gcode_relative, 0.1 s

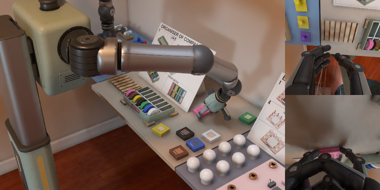R 612 -184 18, -10 52 -85, -99 -9 6, 51, tips 0 -43 140, 23 -44 48, 0 25 149, -23 -45 45. L 405 292 167, 0 0 -100, 1 -100 0, 10, tips 0 15 145, 23 -13 147, 0 -13 147, -23 -13 146. Base. Camera -323 -1212 1020, 43 72 -55, 85 -53 -3

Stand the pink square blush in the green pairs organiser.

T1 G91 G1 X0.1 Y-2.9 Z4.7 A0.0 B0.8 C-0.5 S36.1
T2 G91 G1 X0.0 Y0.0 Z0.0 A0.0 B0.0 C0.0 S9.7
